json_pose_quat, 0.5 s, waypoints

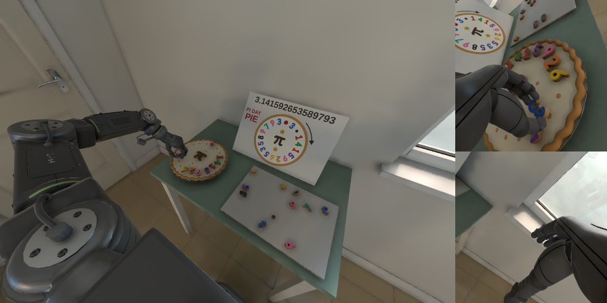R 522 -317 328, 0 0 -100, 100 0 0, 81, tips 13 -10 103, 18 89 104, 3 90 105, -11 90 102, -24 88 86. L 409 518 76, 0 1 -100, -50 86 0, 26, tips 12 -20 104, 20 -58 105, 5 -58 105, -9 -35 50, -18 -34 45. Base. Camera 121 47 585, 59 41 -69, 57 -82 0
{"right": {"position": [0.522, -0.317, 0.328], "rotation": [0.000, -0.707, -0.707, 0.001], "gripper": 0.081, "thumb": [0.013, -0.010, 0.103], "index": [0.018, 0.089, 0.104], "middle": [0.003, 0.090, 0.105], "ring": [-0.011, 0.090, 0.102], "little": [-0.024, 0.088, 0.086]}, "left": {"position": [0.409, 0.518, 0.076], "rotation": [0.003, -0.261, 0.965, 0.002], "gripper": 0.026, "thumb": [0.012, -0.020, 0.104], "index": [0.020, -0.058, 0.105], "middle": [0.005, -0.058, 0.105], "ring": [-0.009, -0.035, 0.050], "little": [-0.018, -0.034, 0.045]}, "base": [0.000, 0.000, 0.000]}

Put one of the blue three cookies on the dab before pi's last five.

{"right": {"position": [0.521, -0.317, 0.328]}, "left": {"position": [0.411, 0.518, 0.054], "rotation": [-0.002, -0.248, 0.969, 0.000], "gripper": 0.011, "thumb": [0.012, -0.025, 0.103], "index": [0.020, -0.056, 0.105], "middle": [0.005, -0.055, 0.104], "ring": [-0.009, -0.035, 0.049]}}
